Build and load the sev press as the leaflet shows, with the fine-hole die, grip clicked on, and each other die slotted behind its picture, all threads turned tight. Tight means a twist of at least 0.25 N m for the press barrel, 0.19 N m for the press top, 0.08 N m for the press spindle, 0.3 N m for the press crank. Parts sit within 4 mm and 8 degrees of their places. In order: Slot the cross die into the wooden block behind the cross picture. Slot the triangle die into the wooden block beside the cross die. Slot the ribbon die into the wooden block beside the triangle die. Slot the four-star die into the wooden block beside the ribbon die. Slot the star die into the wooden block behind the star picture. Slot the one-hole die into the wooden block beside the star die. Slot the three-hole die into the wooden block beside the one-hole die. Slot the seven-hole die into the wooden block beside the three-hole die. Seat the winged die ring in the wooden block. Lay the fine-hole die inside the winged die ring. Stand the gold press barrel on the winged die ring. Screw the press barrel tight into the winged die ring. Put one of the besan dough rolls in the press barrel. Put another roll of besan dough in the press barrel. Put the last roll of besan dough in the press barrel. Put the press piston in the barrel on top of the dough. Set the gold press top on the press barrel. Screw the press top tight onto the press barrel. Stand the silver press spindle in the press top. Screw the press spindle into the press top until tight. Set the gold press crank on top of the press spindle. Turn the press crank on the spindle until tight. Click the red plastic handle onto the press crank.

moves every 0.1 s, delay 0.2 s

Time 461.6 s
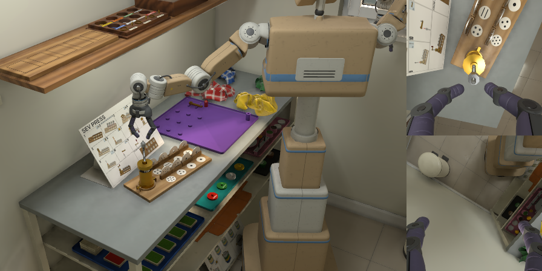C532 R718720796500600500400500502126t500426646i500574647e731623747 L437754649500600500597500475029t500523646i500477646e494706681

L501499499
B501500499
B506497494
B516493483
B527488472
B535484464
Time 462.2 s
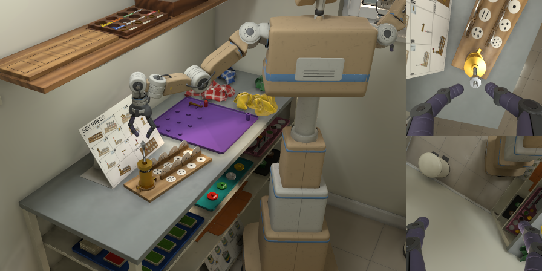C532 R721719795500600500400500505126t500426646i500574647e734623747 L437755656500600500596500473030t500524646i500477646e495706687

B539481459
B540481458
B537483461
L500500497501500500500 B530486469
B521490478
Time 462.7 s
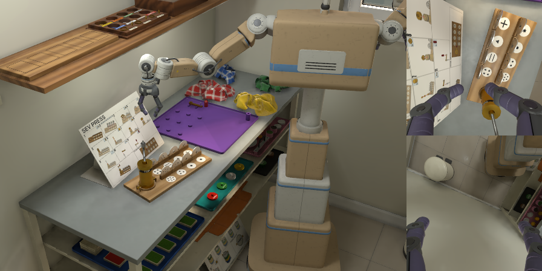C532 R744720801500600500402500519126t500426646i500574647e749623749 L443754703500600499591500459030t500524646i500477646e504706724

L499500496
hold
hold
hold
hold
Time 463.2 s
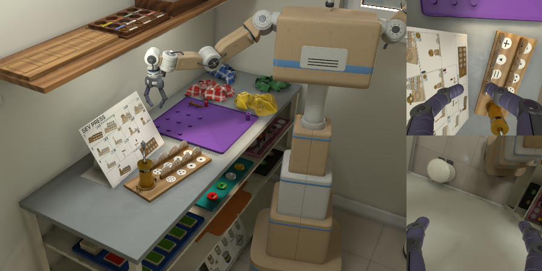C532 R750719799500600500403500523126t500426646i500574647e753623749 L445754714500600500590500456030t500524646i500477646e507706734

hold
hold
hold
hold
hold
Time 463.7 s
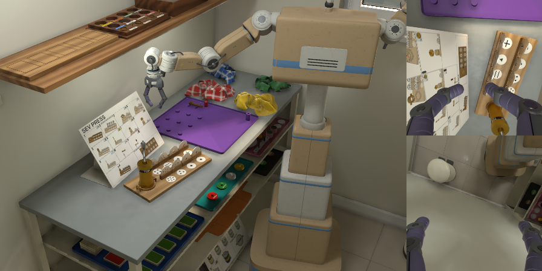C532 R750720800500600500403500523126t500426646i500574647e753623750 L445754714500600500590500456030t500524646i500477646e507706734

L504505512500495501500
L507512527501489503500
L508519541501485504500e518537530
L507524549502484504500
L506528553502485504500
